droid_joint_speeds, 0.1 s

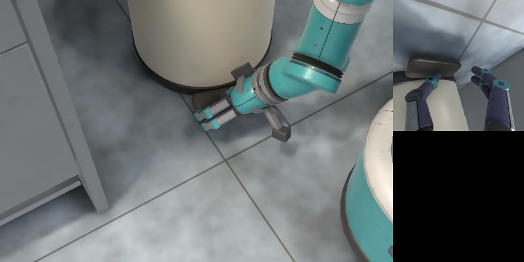R joints 69 103 72 -14 -41 -52, 279 -422 45, 44 -47 -76, 88 39 27, 53, tips 0 -39 123, 10 29 123, -10 29 123. Torso joints 63. Camera 566 61 948, -23 -44 -87, -86 50 -2

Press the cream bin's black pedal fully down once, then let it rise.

[0.00, -0.15, 0.18, 0.03, -0.03, -0.01, 0.48, 0.000, 0.000, 0.000, 0.000, 0.000, 0.000, 0.000, 0.000, 0.000, 0.001]
